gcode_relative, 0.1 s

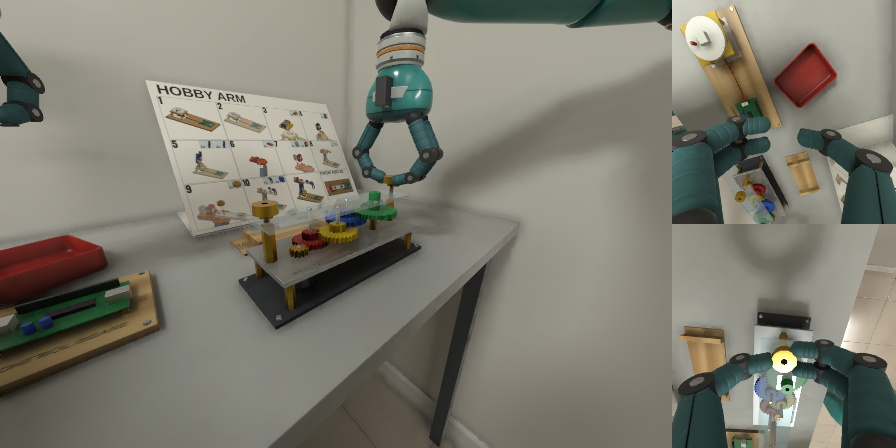R 455 -251 879, -1 -1 -100, -90 -44 1, 16, tips 0 -19 129, 12 15 131, -12 14 131. L 507 159 952, 0 0 -100, 100 -9 0, 26, tips 0 22 129, 12 -21 131, -12 -21 131. Base. Camera 179 -38 937, 86 -38 -34, -40 -91 0

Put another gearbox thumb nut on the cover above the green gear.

T1 G91 G1 X0.0 Y0.0 Z-1.8 A0.0 B0.0 C0.0 S1.7
T2 G91 G1 X0.0 Y0.0 Z0.0 A0.0 B0.0 C0.0 S26.0
